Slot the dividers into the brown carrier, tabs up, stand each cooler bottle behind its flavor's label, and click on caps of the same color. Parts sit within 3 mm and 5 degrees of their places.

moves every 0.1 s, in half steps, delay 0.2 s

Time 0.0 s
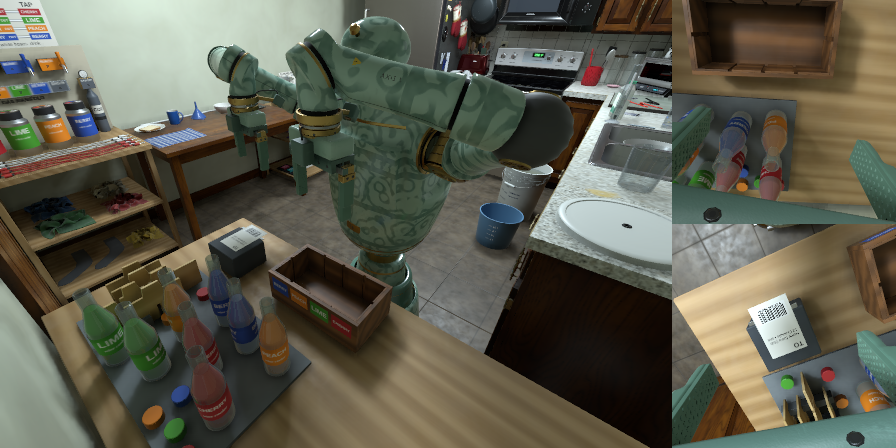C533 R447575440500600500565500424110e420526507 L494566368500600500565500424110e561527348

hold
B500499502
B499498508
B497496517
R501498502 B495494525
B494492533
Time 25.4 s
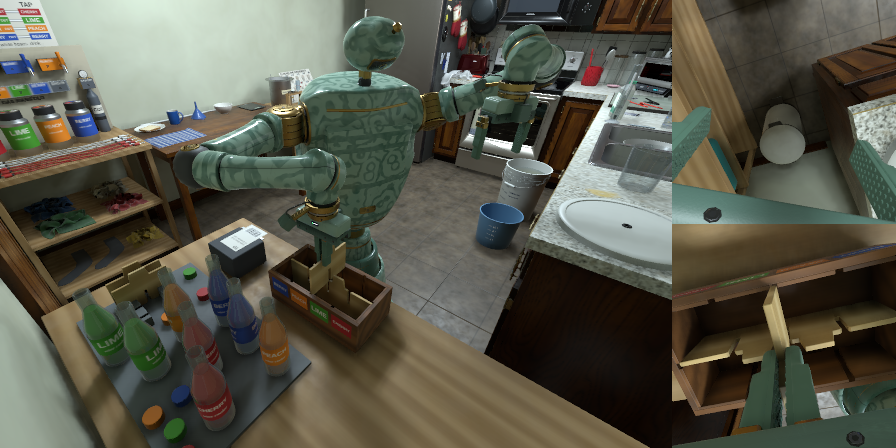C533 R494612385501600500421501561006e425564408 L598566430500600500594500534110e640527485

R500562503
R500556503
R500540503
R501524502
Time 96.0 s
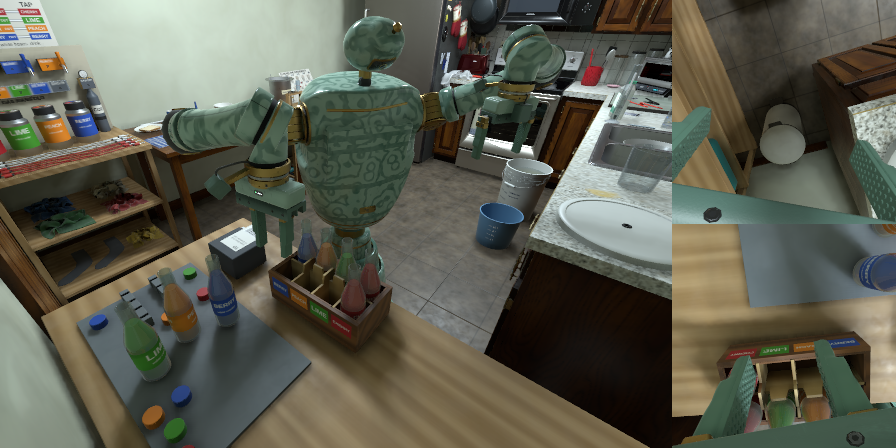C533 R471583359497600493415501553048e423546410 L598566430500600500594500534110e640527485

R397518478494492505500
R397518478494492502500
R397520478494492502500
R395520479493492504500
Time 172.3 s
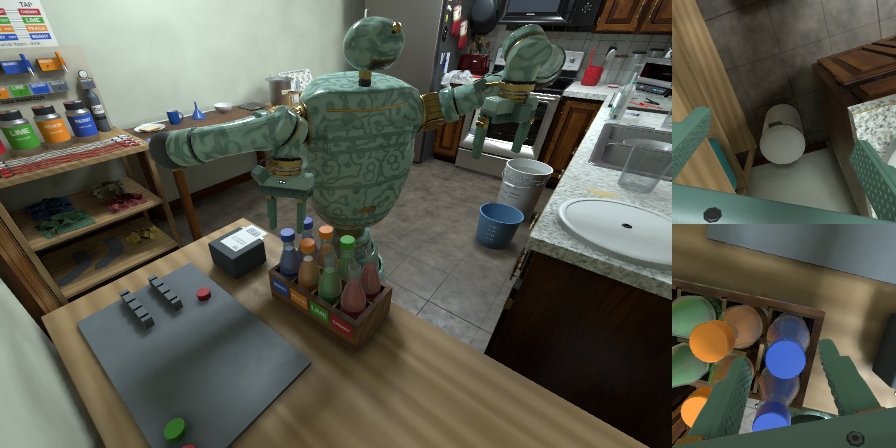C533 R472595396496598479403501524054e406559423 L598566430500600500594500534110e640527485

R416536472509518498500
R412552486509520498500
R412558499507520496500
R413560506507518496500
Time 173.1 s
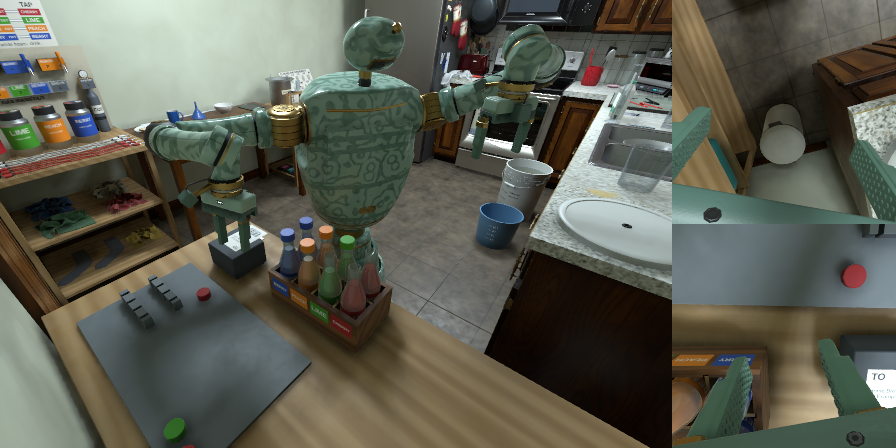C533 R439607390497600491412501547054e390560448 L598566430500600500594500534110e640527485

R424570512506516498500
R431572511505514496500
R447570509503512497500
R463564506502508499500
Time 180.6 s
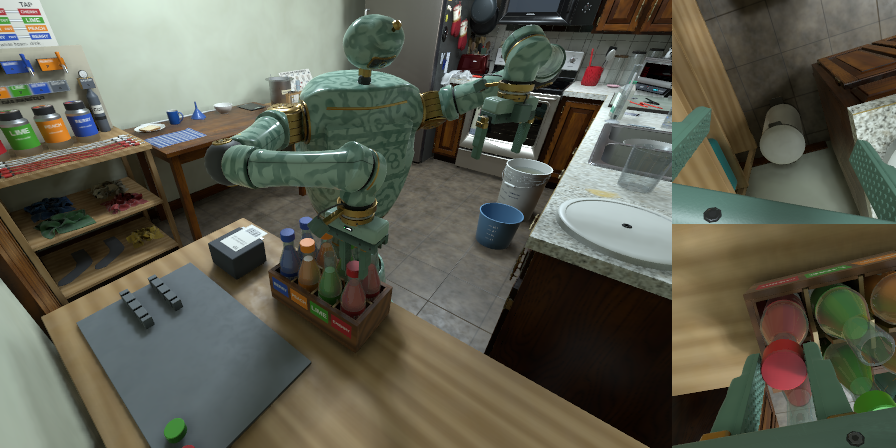C533 R510602367501600499421501562032e445559400 L598566430500600500594500534110e640527485

hold
hold
R500496500
R499482498
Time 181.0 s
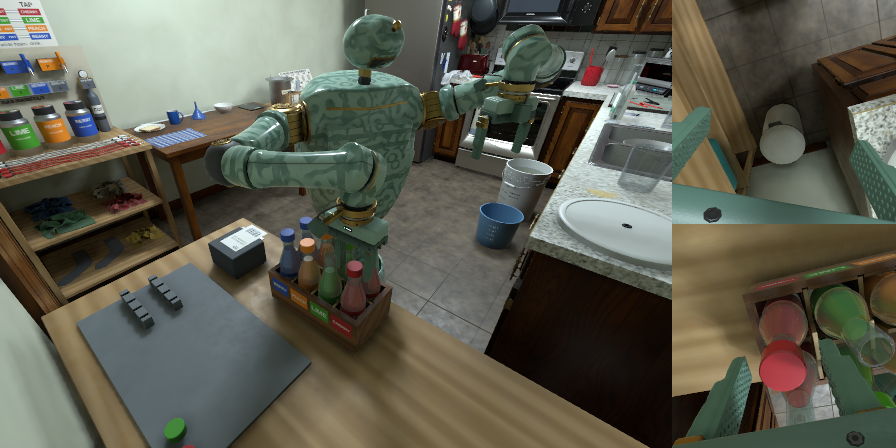C533 R510603368501600500421501562055e445559400 L598566429500600500594500534110e640527485

R494470492498498501500
R476474463497496503500
R453488432495492504500
R432506424494490505500
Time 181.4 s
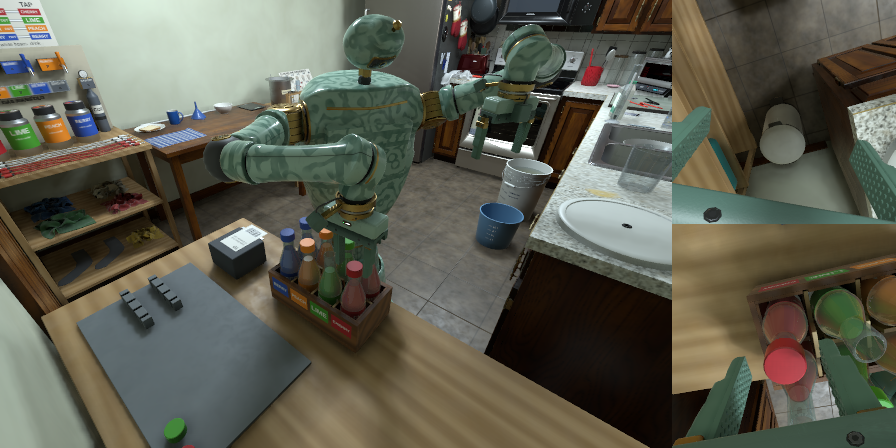C533 R509599366501600499421501561055e445556400 L598566430500600500594500534110e640526485

R419522432492488506500
R406532446491488505500
R401536458491486505500
R399538468491486505500
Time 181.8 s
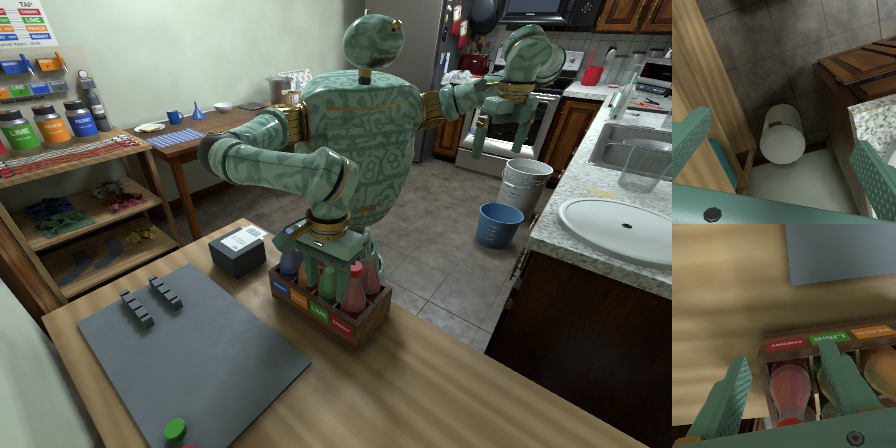C533 R494601351497600495416501555055e442555401 L598566429500600500594500534110e640526485

R399538473491486505500
R397538478490488506500
R397540480490488506500
R399540483490488503500
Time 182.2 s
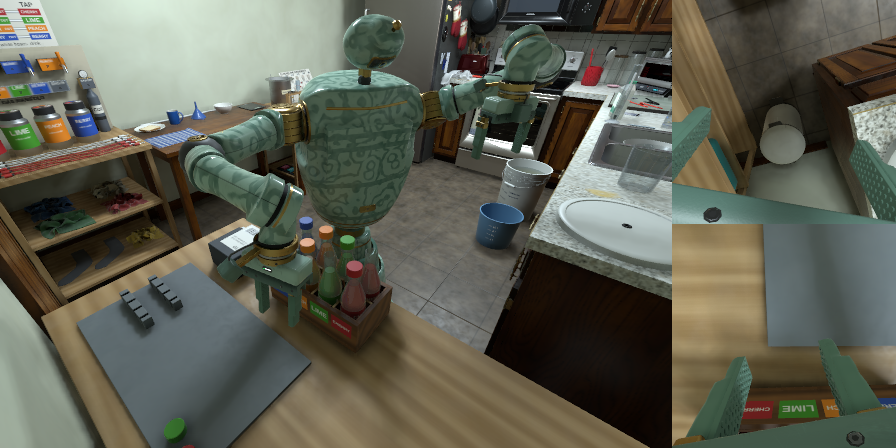C533 R473609343495599488411501546055e430558405 L598566430500600500594500534110e640526485

R398538485490488503500
R396538486491486505500
R397538488491486505500
R399540489490488503500
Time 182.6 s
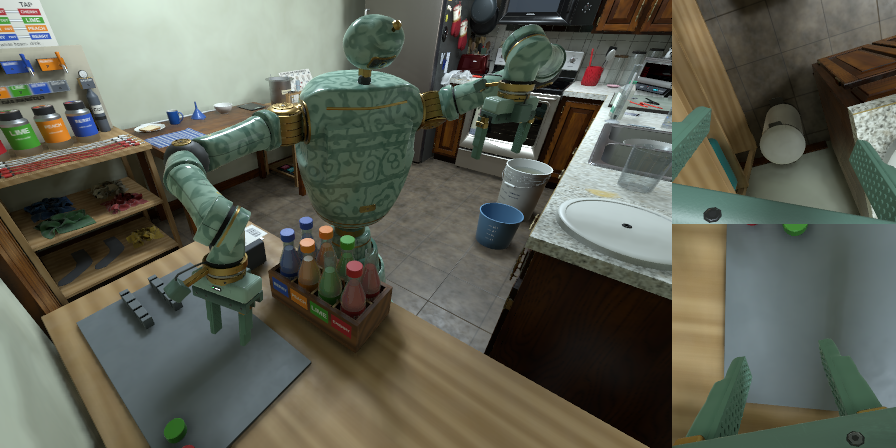C533 R451618339493598480407501537055e418563412 L598566430500600500594500534110e640526485

R397540490490488503500
R397538490491488502500
R400538491491488502500
R410534493491490502500
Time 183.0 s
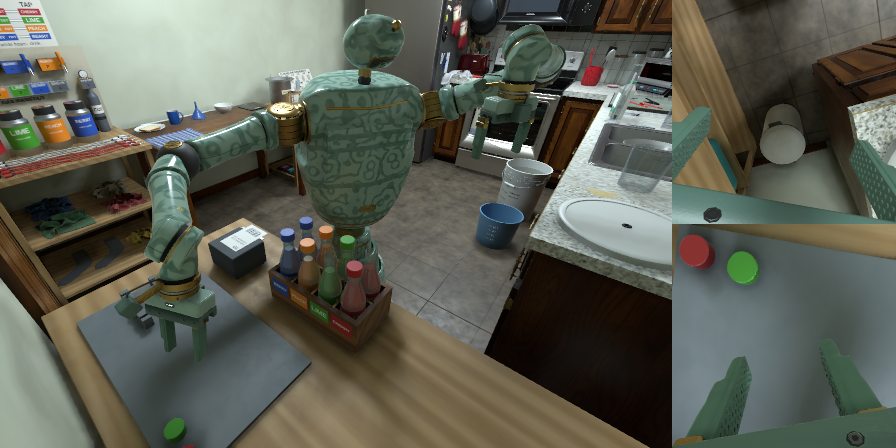C533 R429627337493596473404501528055e409566419 L598566430500600500594500534110e640527485

R425528495491492502500
R448518497493494501500
R469510498496496501500
R486504499
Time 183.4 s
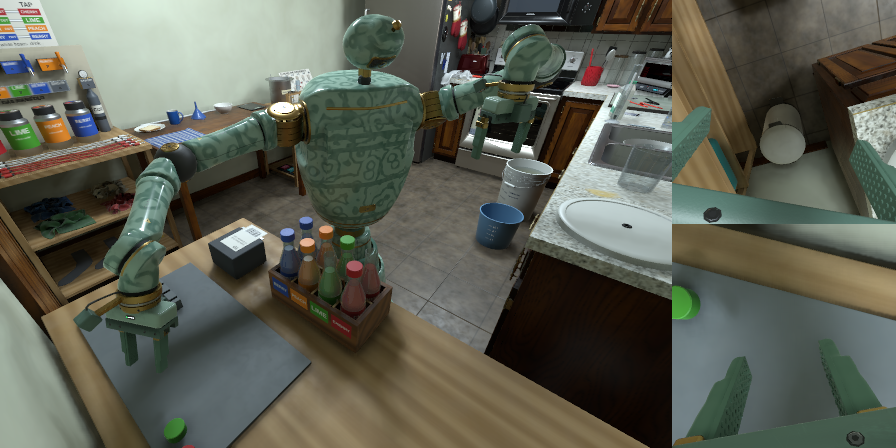C533 R411634335494594467402501521055e405569424 L598566430500600500594500534110e640526485

hold
hold
hold
hold
hold
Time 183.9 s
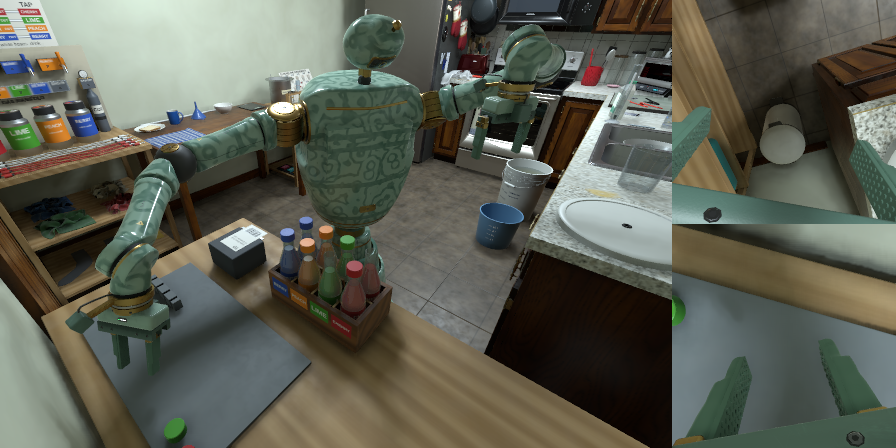C533 R408635335494594466402501520055e405569425 L598566430500600500594500534110e640526485

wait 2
B501501500
B505503501
R503500500 B510506503
R504500499 B515509504
B519512505
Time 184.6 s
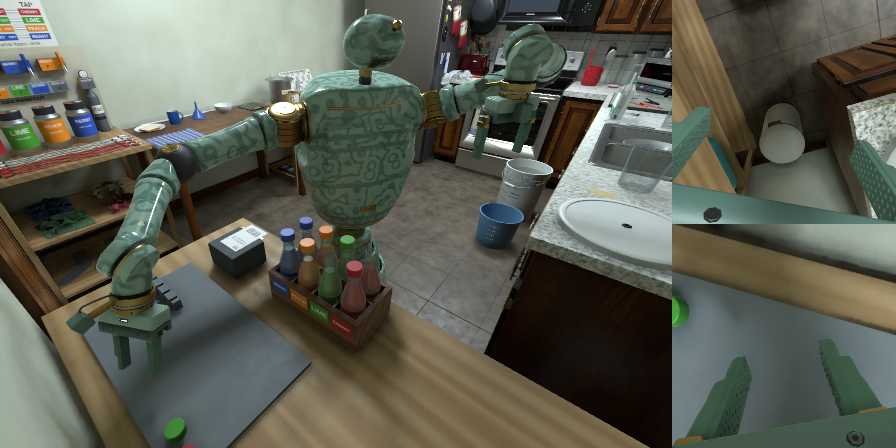C533 R409635334494594466402501520055e406569424 L599566429500600499594500534110e641526485

B522514505
B523514506
B523514506
B522513505
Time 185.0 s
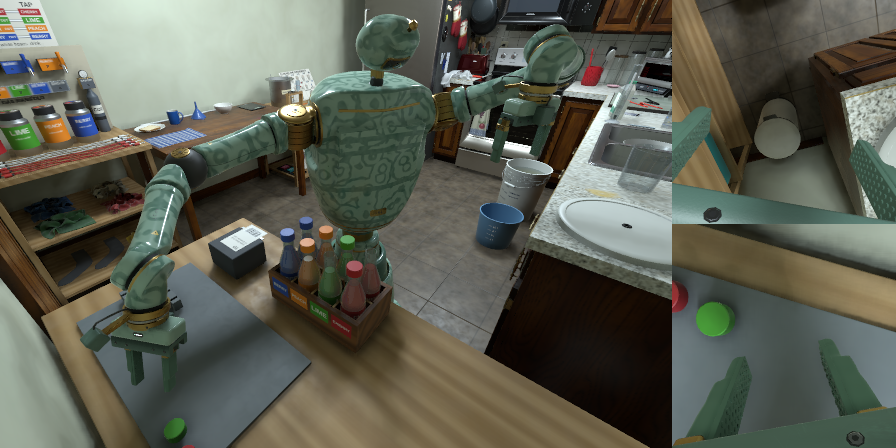C533 R422635324495594466402501518055e417569414 L609566423500600500594500535110e651526479

B519511504
B514509504
B509506502
hold
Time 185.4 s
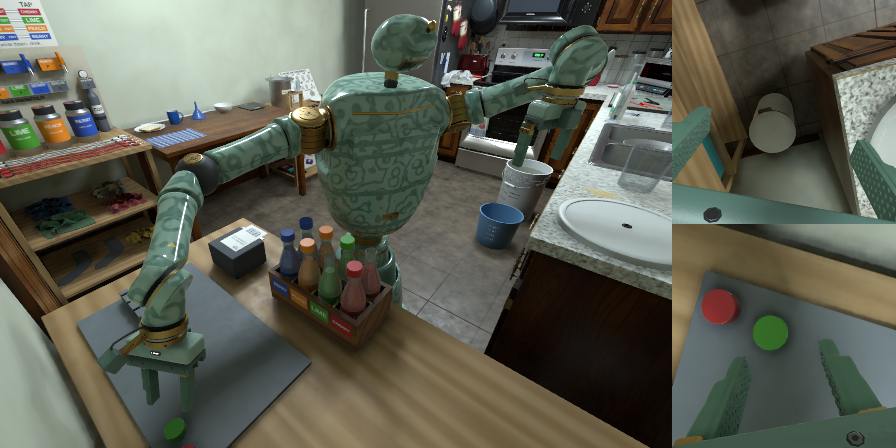C533 R432635317495594466401501517055e425569407 L618566418500600500593500537110e659526475

hold
R497502500
R499510496
R497524490
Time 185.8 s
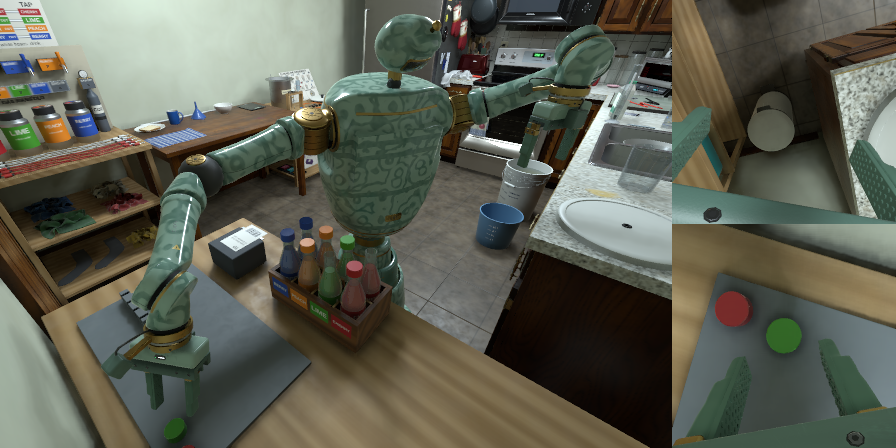C533 R433635317495594466401501517055e426569406 L619566418500600500593500537110e660526475

R494538484
R493546480
R495540485
R498526491
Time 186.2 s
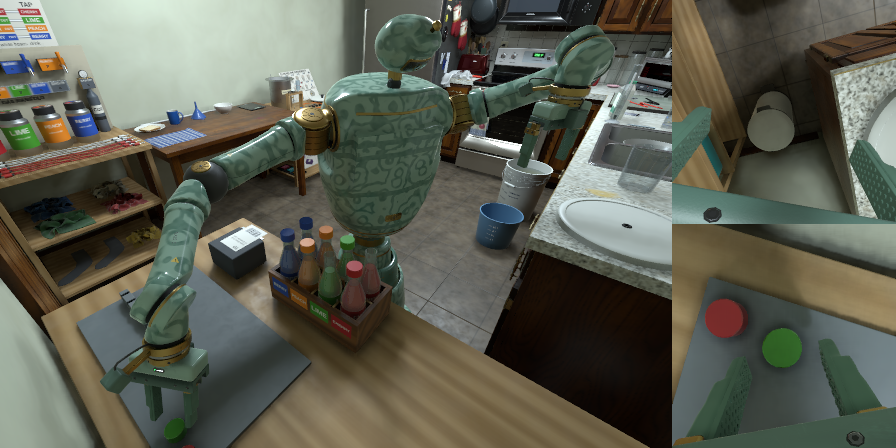C533 R432642314496594466401501517055e429572404 L619566418500600500593500537110e660526475

R500510497
hold
hold
R498500501500500500460
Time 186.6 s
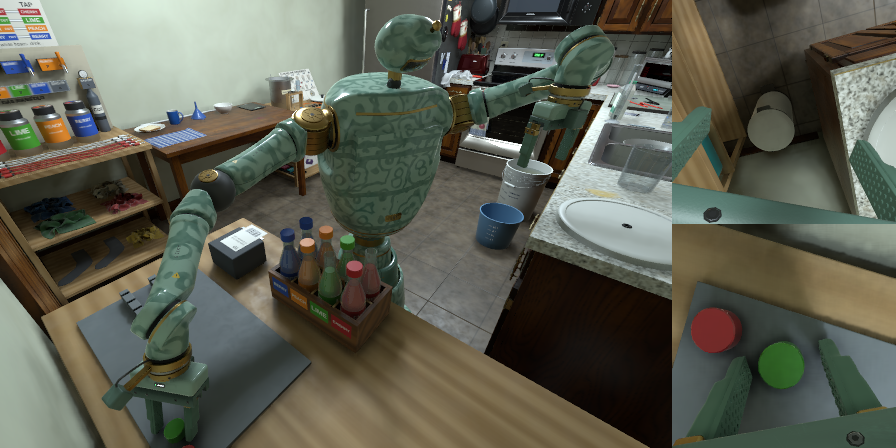C533 R432647312496594466401501517055e433575401 L619566418500600500593500537110e660526475

R500500500500500500460
R500498500500500500460
R500498500500500500490
R498498501500500500490
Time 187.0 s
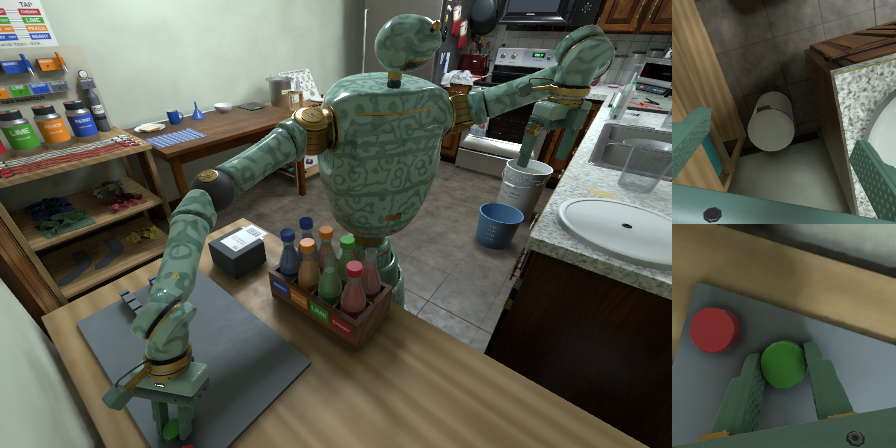C533 R432647312496594466401501517032e433575401 L619566418500600500593500537110e660526475

R500498500500500500490
hold
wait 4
R503482503
R508464509
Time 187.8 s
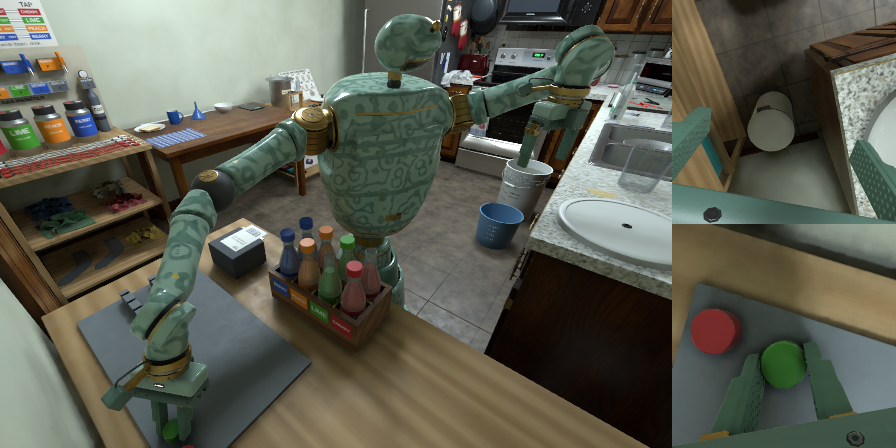C533 R431647312496594466401501517032e434575401 L619566418500600500593500537110e660526475

R523442527
R543430545
R558426559
R564432566
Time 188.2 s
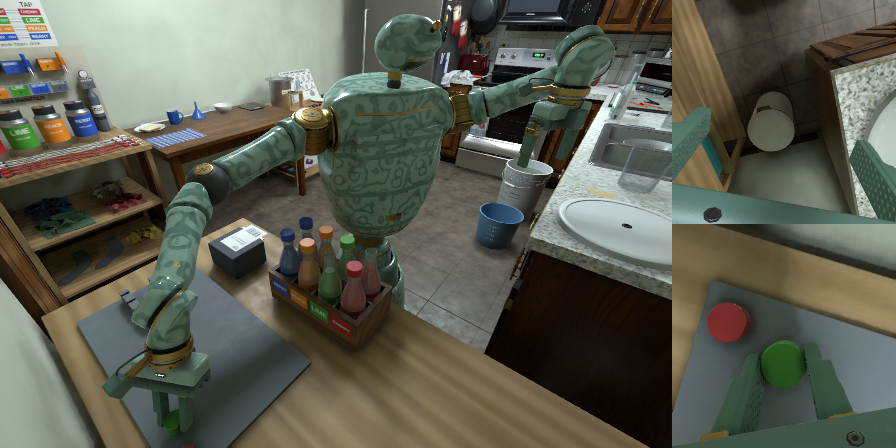C533 R434640314495594466401501517032e429571404 L619566418500600500593500537110e660526475

R567438569
R570442569
R572444572
R574446574
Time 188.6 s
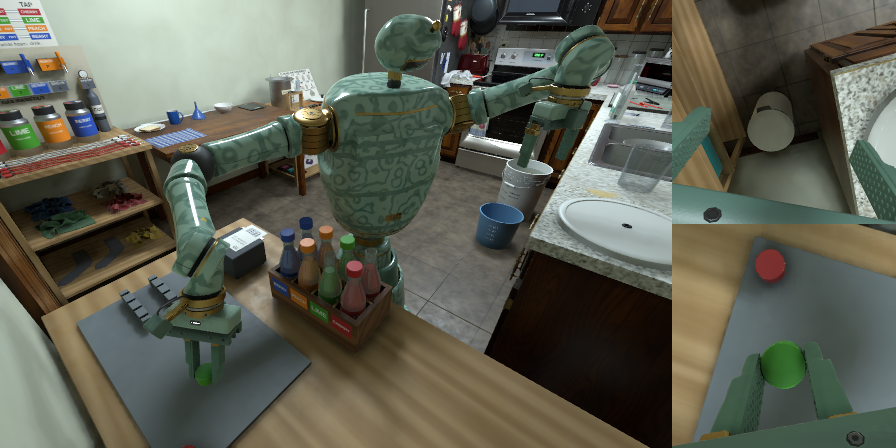C533 R447625328495594465401501517032e420565413 L619566418500600500593500537110e660526475

R574448574
R574450571
R572450572
R572448572
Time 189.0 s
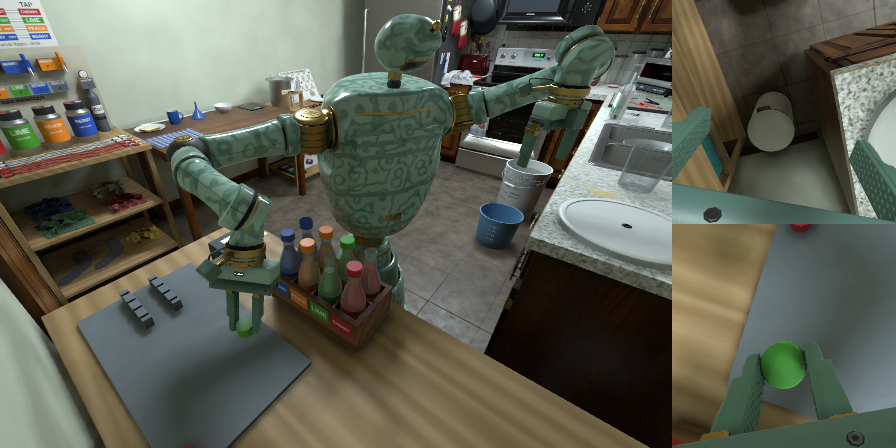C533 R464612345495594465401501517032e417562418 L619566418500600500593500537110e660526475

R574448574
R575450573
R575448573e532480460
R572450572
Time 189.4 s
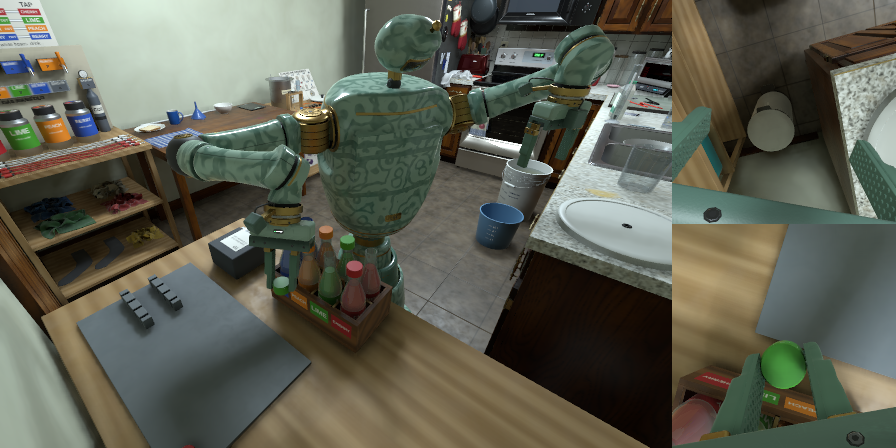C533 R479601361495594465401501517032e419560414 L619566418500600500593500537110e660526475

R567454566
R556462557
R539472540
R524482525
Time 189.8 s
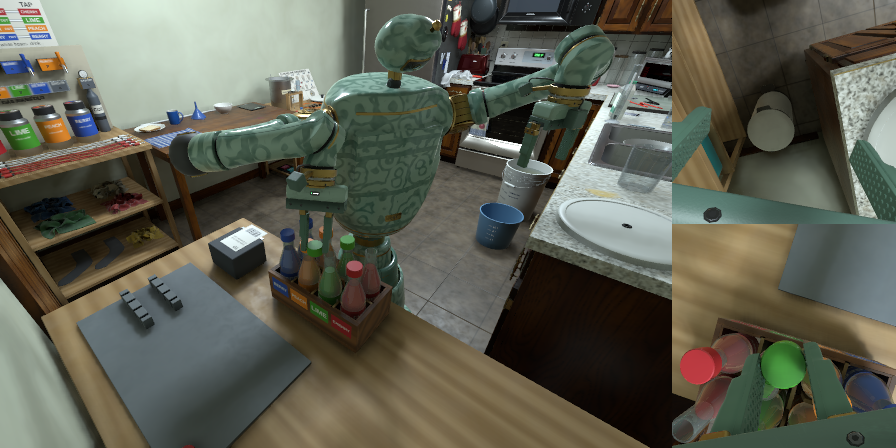C533 R492592374495594465401500517032e425557407 L619566418500600500593500537110e660526475

R512492511
R504498505
hold
hold
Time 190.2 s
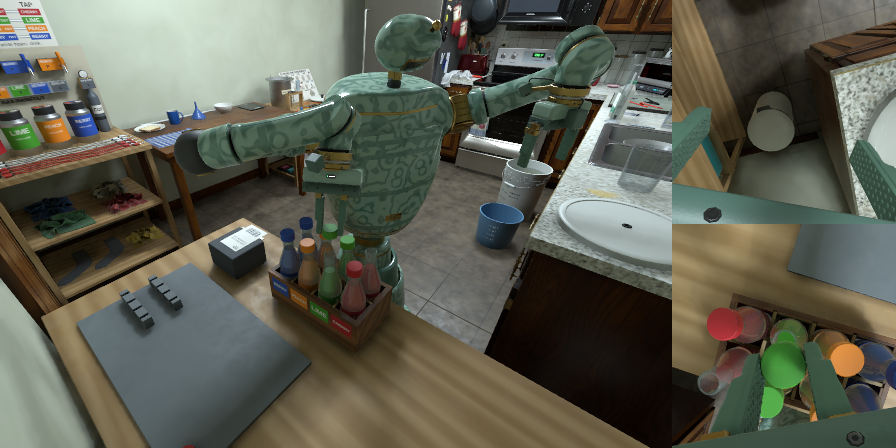C533 R497588380494594466401500517032e430554402 L619566418500600500593500537110e660526475

R499512493
R497526484
R497538484
R497542490
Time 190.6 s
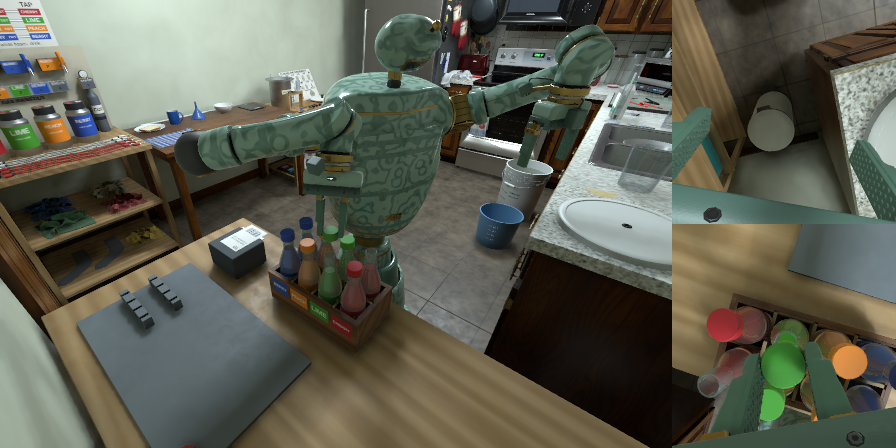C533 R498590379494594466401500516032e430555402 L619566418500600500593500537110e660526475

R499536496
R500528500
R500526500
R498528501
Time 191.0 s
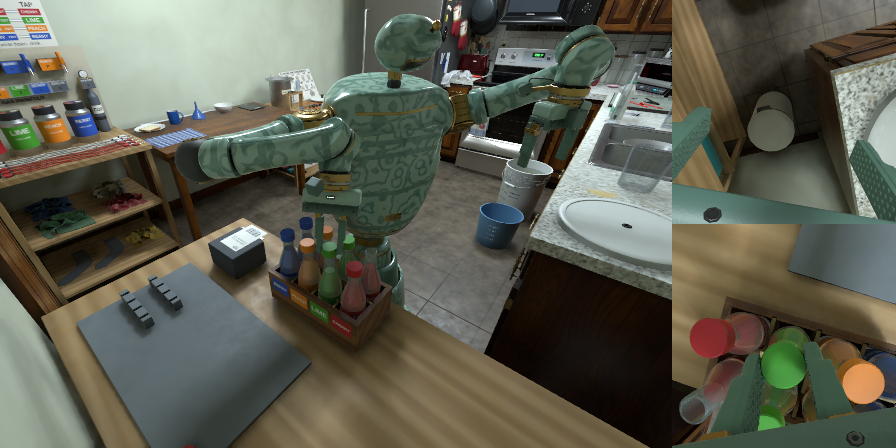C533 R497598377495594466401500517032e429559403 L619566418500600500593500537110e660526475

R500526503
R500522503
R500524500503500500500
hold
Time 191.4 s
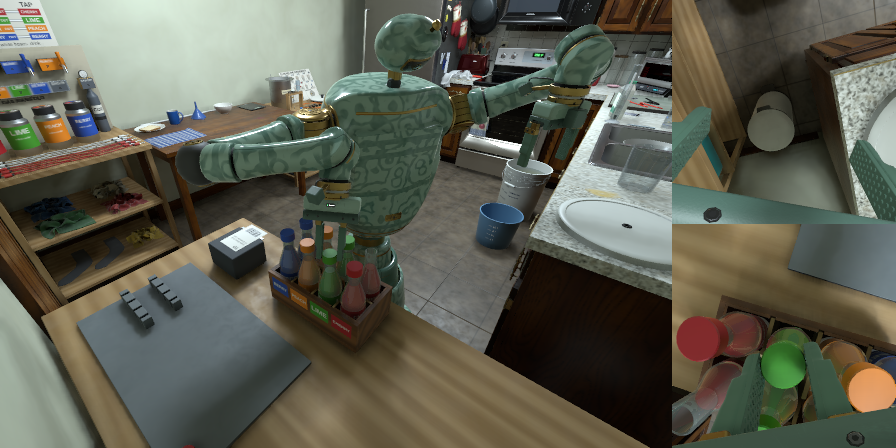C533 R497602377495593465401501517032e428560403 L619566418500600499593500537110e660526475

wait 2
R498516501
R498510501503500500500
R500504500
R500500500500500500522
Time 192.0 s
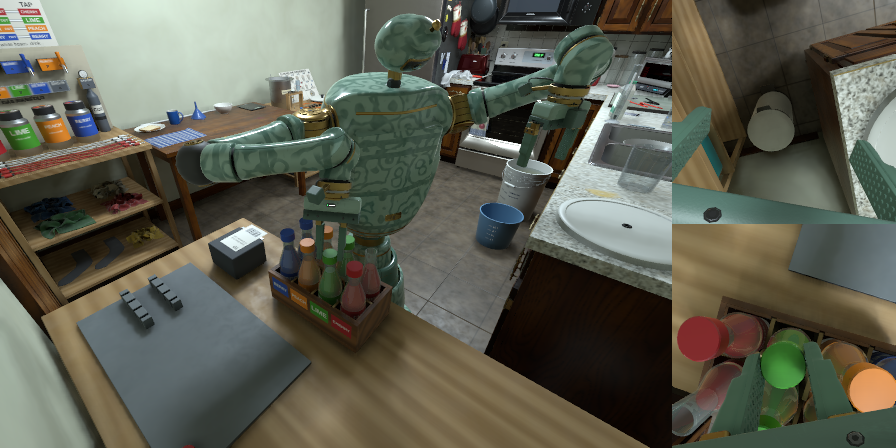C533 R497602377495593464401501517032e429561403 L619566418500600499593500537110e660527475

hold
hold
hold
R498494501
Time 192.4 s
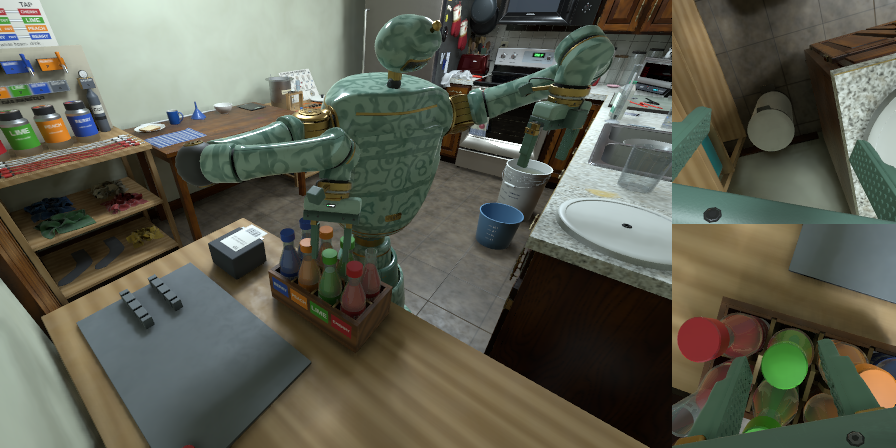C533 R497602376495593464401501516054e429561403 L619566418500600500593500537110e660527475

R498480501
R500462497
R497436484
R491424465498502501500
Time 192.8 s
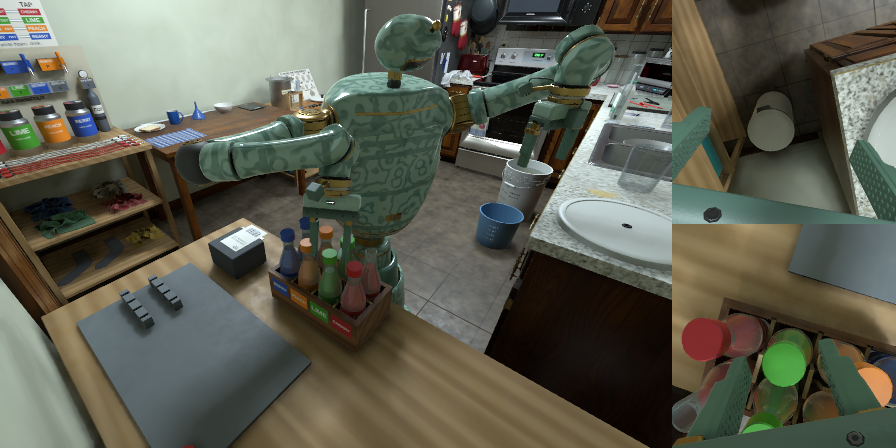C533 R497599376495593464401501516054e429560403 L619566418500600500593500537110e660526475

R478460437
R464512415496504501500
R449544409
R441554416496504501500
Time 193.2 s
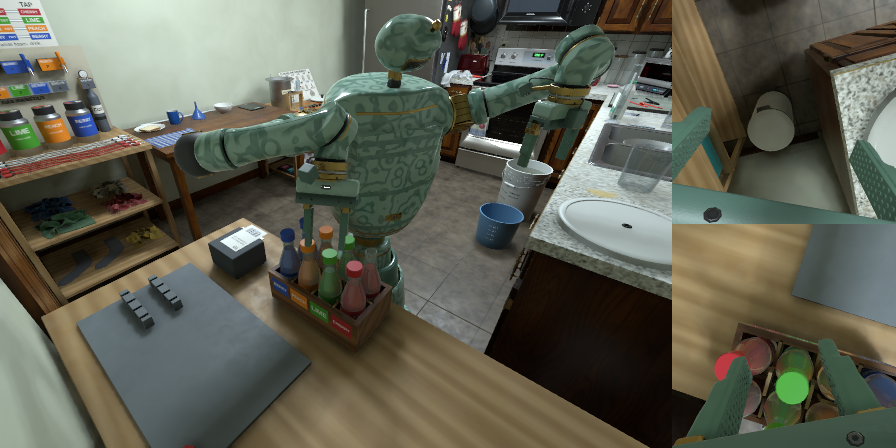C533 R494589366494593464402500517054e429556403 L619566418500600500593500537110e660526475

R434556422493504501500
R432558426
R432560426494502502500
R431560428494504502500
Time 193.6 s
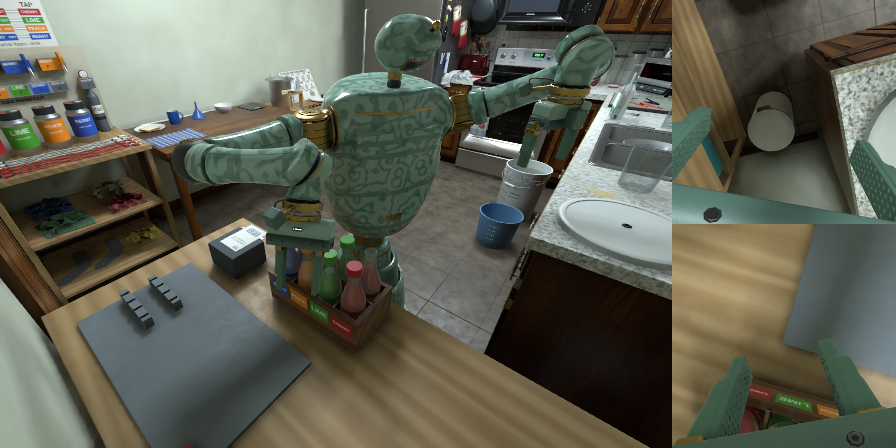C533 R482600348493592461402501520054e425560407 L619566418500600500593500537110e660526475

R429562429
R430562431493502501500
R429560432493502501500
R429560432494504502500e508512494
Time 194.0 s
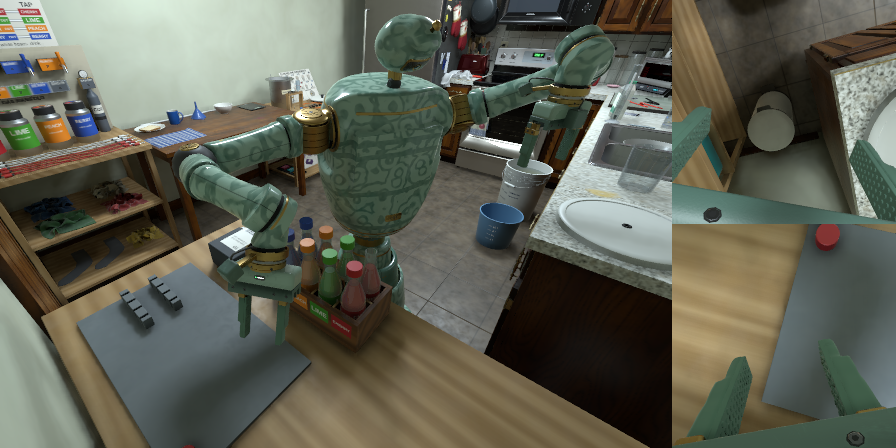C533 R468613333491591459403501522054e423564409 L619566418500600500593500537110e660526475

R429562432494504502500
R430560433
R435556442496502501500
R444546450494502502500
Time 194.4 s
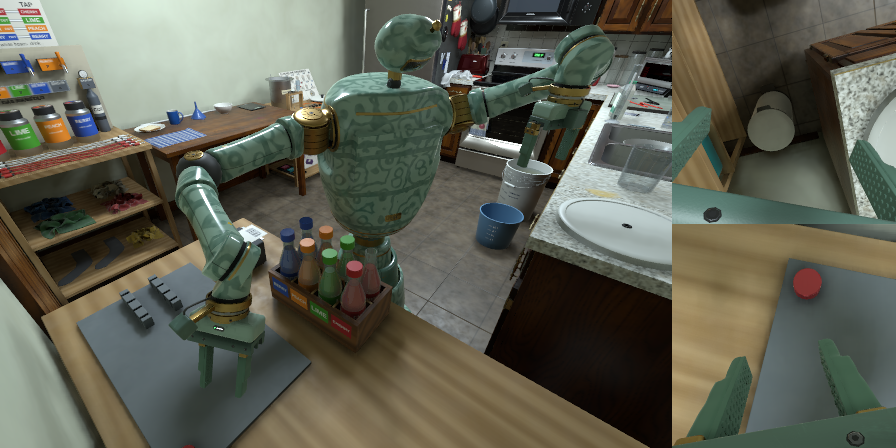C533 R453626317490590457403501525054e426567407 L619566418500600500593500537110e660526475

R460532466
R475520480
R488510492497500500500
hold
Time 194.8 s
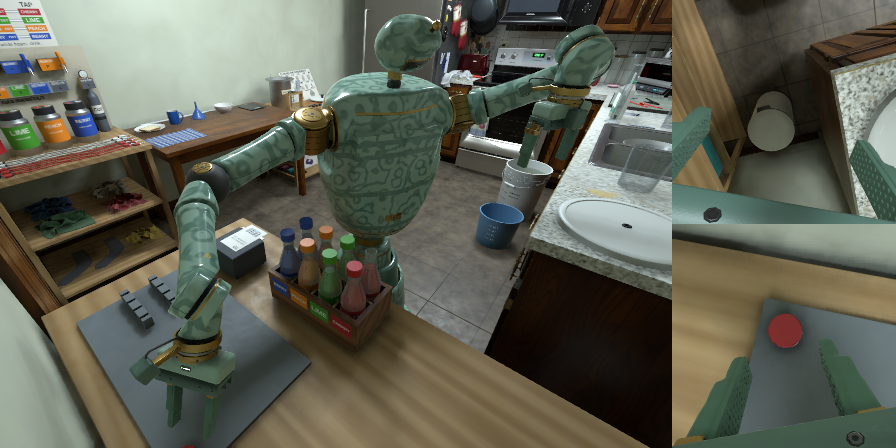C533 R443634308489589455403501526054e431572402 L619566418500600500593500537110e660526475

hold
hold
R499512493
R497524487
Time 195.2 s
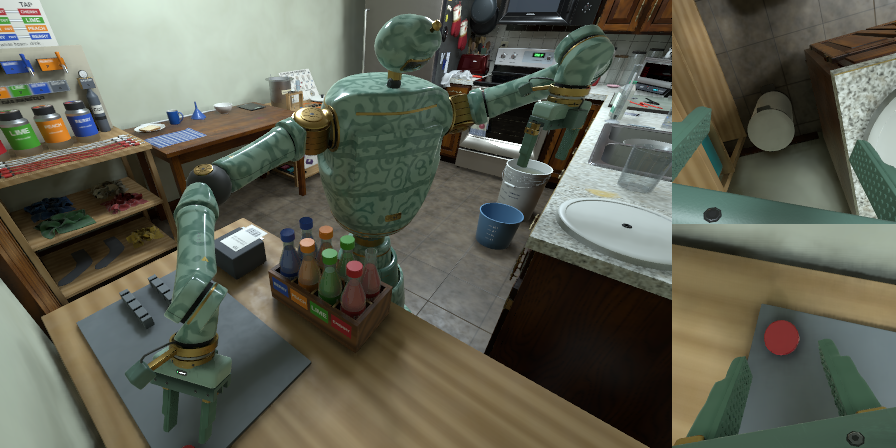C533 R442635307489588454403501526054e431573402 L619566418500600500593500537110e660526475

R496538480
R495544475
R496536480
R497522490
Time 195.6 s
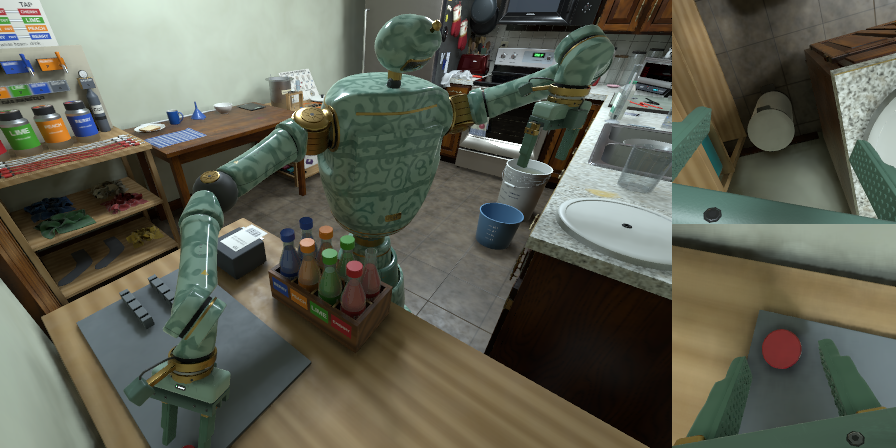C533 R441642304489588454403502526054e435575399 L619566418500600500593500537110e660526475

R497510497
hold
hold
R500498500500500500460
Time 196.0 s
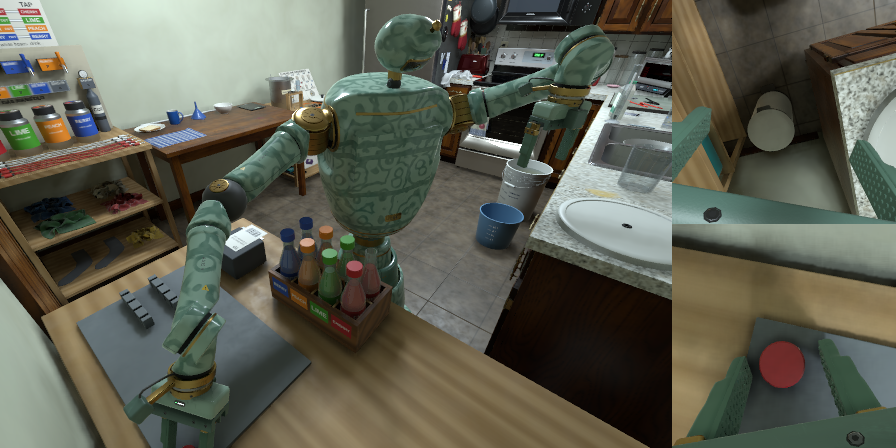C533 R441646301489588454403502526054e440579397 L619566418500600500593500537110e660526475

R500498500500500500460
R500498500500500500460
R500498500500500500490
R500498500500500500490
